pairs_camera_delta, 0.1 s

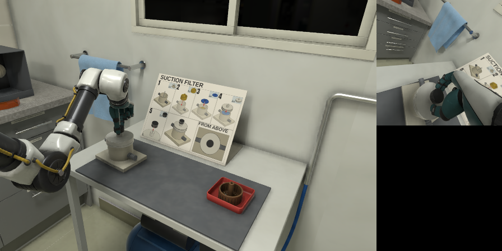R -250 8 966, -2 91 42, -13 -42 90, 40, tips 15 19 124, 24 74 125, 7 75 125, -10 40 65, -22 39 59. Base. Camera 568, 4 -91 -42

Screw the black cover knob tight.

position x=+1 y=-1 z=+1 rotation rx=+1.0 ry=-28.5 rz=-12.4 grip=+1 thumb thumb_x=+0 thumb_y=+0 thumb_z=+0 index index_x=+0 index_y=+0 index_z=+0 middle middle_x=+0 middle_y=+0 middle_z=+0 ring ring_x=+0 ring_y=+0 ring_z=+1 little little_x=+0 little_y=+0 little_z=+0
